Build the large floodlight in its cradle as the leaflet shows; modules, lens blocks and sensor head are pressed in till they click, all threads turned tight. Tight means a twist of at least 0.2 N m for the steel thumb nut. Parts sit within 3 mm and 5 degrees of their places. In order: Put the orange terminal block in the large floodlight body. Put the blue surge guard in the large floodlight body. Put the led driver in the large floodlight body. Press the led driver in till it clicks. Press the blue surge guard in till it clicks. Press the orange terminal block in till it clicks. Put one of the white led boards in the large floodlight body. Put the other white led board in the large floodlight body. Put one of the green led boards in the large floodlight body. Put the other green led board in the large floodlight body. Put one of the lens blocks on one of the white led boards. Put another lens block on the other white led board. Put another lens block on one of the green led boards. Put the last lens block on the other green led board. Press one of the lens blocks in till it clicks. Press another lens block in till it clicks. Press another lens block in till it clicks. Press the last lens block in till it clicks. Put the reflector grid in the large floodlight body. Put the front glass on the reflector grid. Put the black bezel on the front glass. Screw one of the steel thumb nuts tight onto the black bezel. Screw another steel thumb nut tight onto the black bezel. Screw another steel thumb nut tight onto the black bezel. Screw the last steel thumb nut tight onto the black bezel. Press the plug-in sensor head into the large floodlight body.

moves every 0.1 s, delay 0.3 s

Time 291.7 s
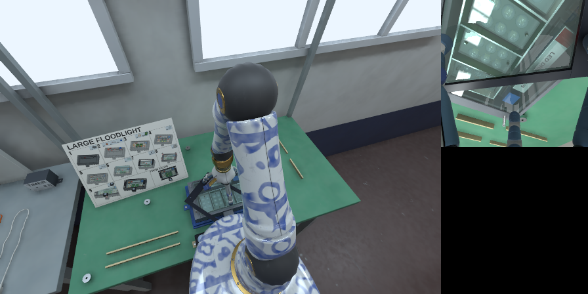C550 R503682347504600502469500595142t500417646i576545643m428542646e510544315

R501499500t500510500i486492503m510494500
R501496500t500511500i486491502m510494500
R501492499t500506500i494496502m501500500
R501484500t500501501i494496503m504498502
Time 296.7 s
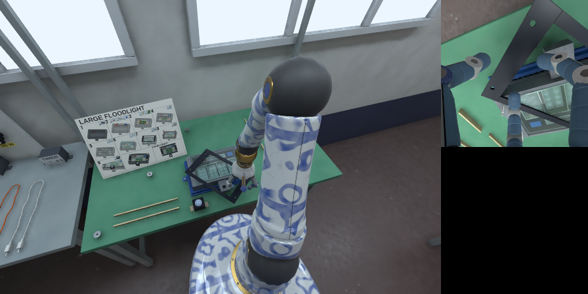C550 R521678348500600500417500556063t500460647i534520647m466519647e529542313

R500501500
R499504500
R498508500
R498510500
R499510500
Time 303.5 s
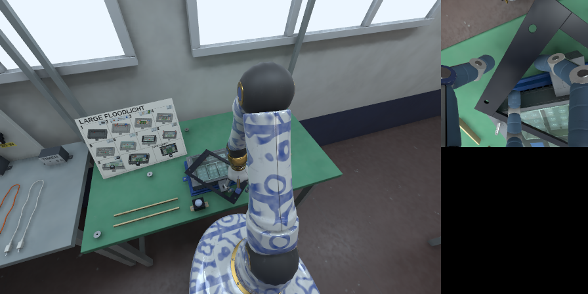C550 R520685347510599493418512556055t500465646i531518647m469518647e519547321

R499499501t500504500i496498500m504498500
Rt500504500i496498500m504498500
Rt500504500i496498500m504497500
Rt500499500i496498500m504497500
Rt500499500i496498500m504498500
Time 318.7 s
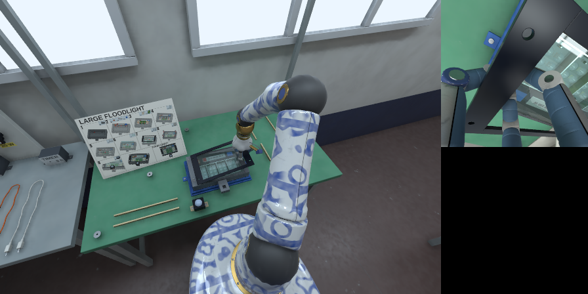C550 R522682386498600500405498470006t500483643i505494643m495494643e542560333

Rt500494502i499504501m501504501
Ri500502501m500502501
Rt500491502i509507503m491507503
Rt500484502i526517505m474517505
Rt500479501i536525502m464524502
Rt500482500m470521500
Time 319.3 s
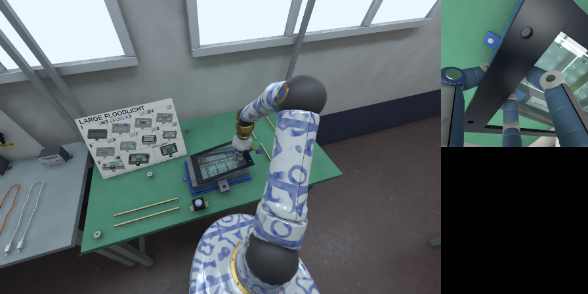C550 R522682386498600500405498470010t500477645i507496645m493496644e542560333

Rt500488500i518512498m484513499
Rt500494500i506506499m495506499
Rt500500501i500503499
Rt500503500m501501500
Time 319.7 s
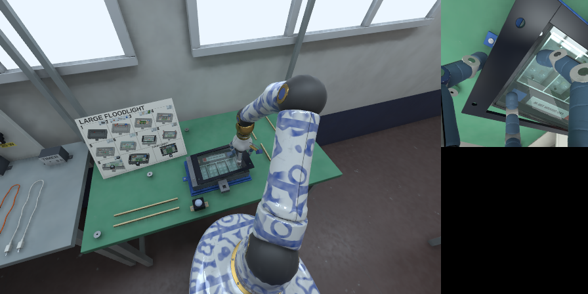C550 R522682386498600500405498470072t500455646i539518648m461519647e542560333

Ri498500500m501500500
hold
Ri498500500m501500500
Rm501500500
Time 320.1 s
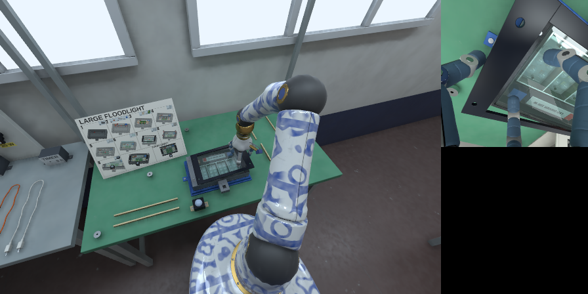C550 R522681386498600500405498470077t500455647i541522647m459522647e542560333

hold
Rm501500500
Ri499500500m502500500
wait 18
R501498500501500498500
R501497501501500496500
R501496501501500494500
R502495501502501492500
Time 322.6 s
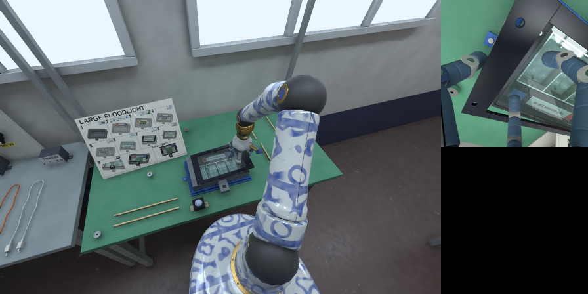C550 R522681386499600500405499470074t500455647i539522647m461522647e542560333

R502495500502501493500
R501496501501500496500
hold
hold
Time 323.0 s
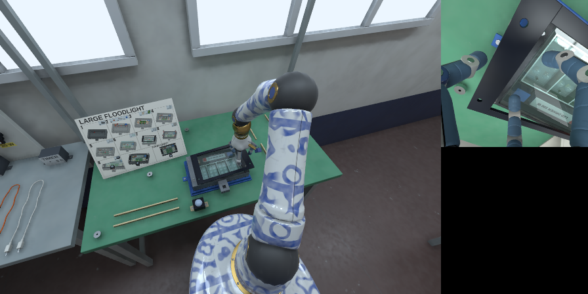C550 R523680386508600502405508471074t500455647i539522647m461522647e537558332

hold
Rt500503500i498499500m503498500
Rt500505500i496497500m504497500
Rt500505500i496497500m505497500
Rt500505500i496497500m505497500
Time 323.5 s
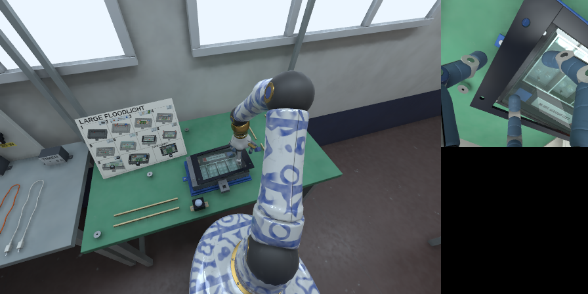C550 R524679386510599503405511471074t500455647i539522647m461522647e535557332

Rt500505500i495498500m505497500
Rt500505500i495498500m505497500
Rt500499500i495498500m505497500
Rt500499500i495497500m505497500
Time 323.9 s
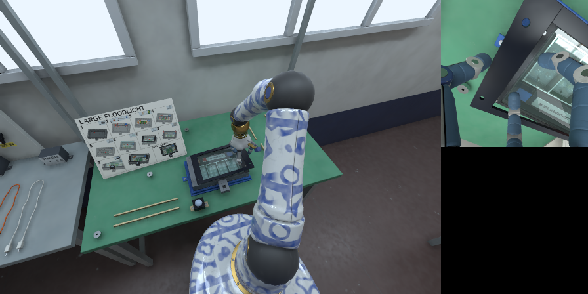C550 R524679386510599503405511471062t500461647i535520647m467519647e535557332

Ri495497500m505497500
Ri495497500m505497500
Ri495497500m505497500
Ri495497500m505497500
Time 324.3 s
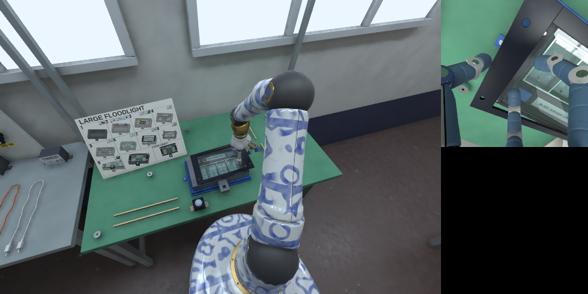C550 R524679386510599503405511471054t500461647i529517647m472516647e535557332

Ri495497500m505497500
Ri495497500m505497500
Ri495497500m505497500
Ri495497500m505497500
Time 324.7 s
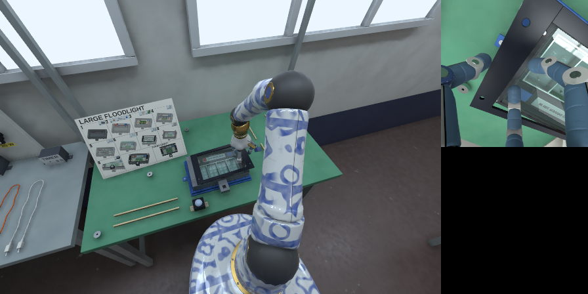C550 R524679386510599503405511471045t500461647i523514647m478513647e535557332

Ri495497500m505497500
Ri495497500m505497500
Ri495497500m506497500
Ri495497500m506497500
